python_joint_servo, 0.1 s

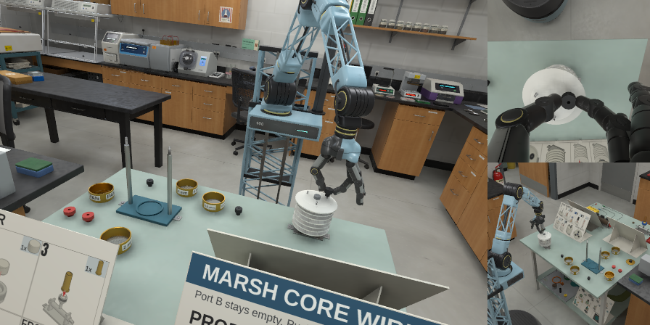R joints -22 31 3 103 -3 46 -58, 655 270 177, 0 -1 -100, 9 100 -1, 20, tips 0 -23 176, 30 102 174, 0 20 177, -30 94 176. Torso joints 518. Base. Camera 1526 151 619, -89 -17 -43, -24 96 11
arm.servo_j([-0.387, 0.539, 0.057, 1.804, -0.054, 0.800, -1.005])
arm.gripper.move(0.020)
arm.move_thumb(0.000, -0.023, 0.176)
arm.move_index(0.030, 0.102, 0.174)
arm.move_middle(0.000, 0.020, 0.177)
arm.move_ring(-0.030, 0.094, 0.176)
torso.move(0.518)
base.move(0.000, 0.000, 0.000)

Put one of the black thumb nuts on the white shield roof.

arm.servo_j([-0.387, 0.547, 0.057, 1.807, -0.055, 0.789, -1.003])
arm.gripper.move(0.006)
arm.move_thumb(0.000, -0.016, 0.173)
arm.move_index(0.030, 0.101, 0.174)
arm.move_middle(0.000, 0.010, 0.174)
arm.move_ring(-0.030, 0.095, 0.177)
